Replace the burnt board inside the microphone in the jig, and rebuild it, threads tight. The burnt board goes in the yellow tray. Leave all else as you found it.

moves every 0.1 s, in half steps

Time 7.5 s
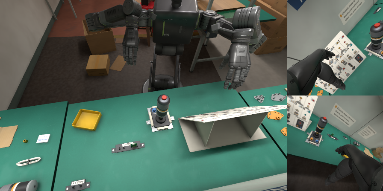C554 R486619406500600500489500401096t515488623i521606624m504606625r487607622l472604602e424601464 L586610356500600500511500599096t515512623i521394624m504394625r487393622l472396602e641608417

R501498502 L501498502
hold
Ri501500500r500489501l500498501
Ri502500500m501500500r500458494l502476507
Rm502500500r502436467l506446496
Rm502500500r503448447l507438468
Ri501500500r502475456l504462454
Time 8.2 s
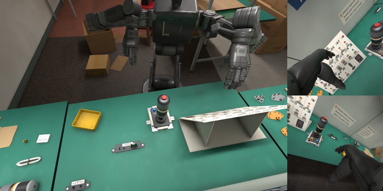C554 R486619406500600500489500401096t515488623i523606624m506606625r489543592l477551598e424601464 L586610356500600500511500599096t515512623i521394624m504394625r487393622l472396602e641608417

Rl502488462
Rl500500484
Rr500501495l501500495
hold
Li501500500r500511501l500502501
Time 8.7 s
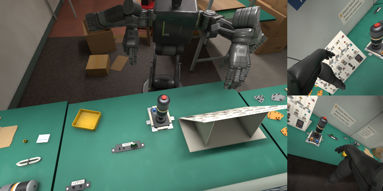C554 R486619406500600500489500401096t515488623i524605624m506606625r490540567l479539561e424601464 L586610356500600500511500599096t515512623i521394624m504394625r487393622l472396602e641608417

Rl500500499 Li502500500m501500500r500542494l502524507
Lm502500500r502564467l506554496
Li502500500r503552448l507562468
Lr502525456l504538454
Ll502512462
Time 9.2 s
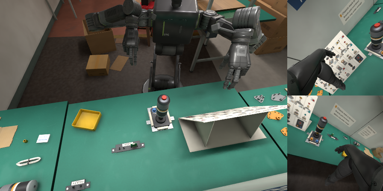C554 R486619406500600500489500401096t515488623i524605624m506606625r490540566l479539560e424601464 L586610356500600500511500599096t515512623i524395624m506394625r490460575l478462577e641608417

Lr500500495l500500484
Lr500499495l501500495
R501492504 L501490504
R501478504498500501500e505494496 L502476506498500501500e489494499
R502460506e507484496 L502458506l500500499e482484502
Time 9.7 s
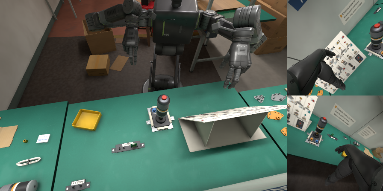C554 R486618406500600500489500401096t515488623i524605624m506606625r490540566l479539560e425600464 L586608356500600500511500599096t515512623i524395624m506394625r490460567l479461560e640607417

R502446506e510472497 L500446506e478472503
R501446504e510468497 L501448504e478468503
R501456502e508470499 L501456502e482468504
R500462500e505470503 L502462499e485470507
R502458499e506464504 L500458500e485466507
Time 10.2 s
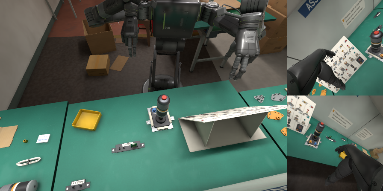C554 R486605406500600500489499401096t515488623i524605624m506606625r490540566l479539560e427593464 L586596357500600499511501599096t515512623i524395624m506394625r490460566l479461560e635599418

R503454501e506460504 L501454502e485462507
R501456502e506462504 L501456502e487462506
R501458502e505464503 L503460501e487466506
R502458499e505462503 L502460499e485466505
R502464499e504462505 L500466500e485470505
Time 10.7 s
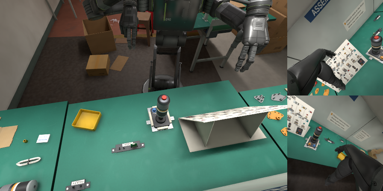C554 R486594406500600500489500401096t515488623i524605624m506606625r490540566l479539560e428582465 L586585357500600500511500599096t515512623i524395624m506394625r490460566l479461560e632590420

R500478500e501476504 L500478500500500500500e486484502
Le489496499
R501500502502500499500 L500500500
hold
L501496504500500500500
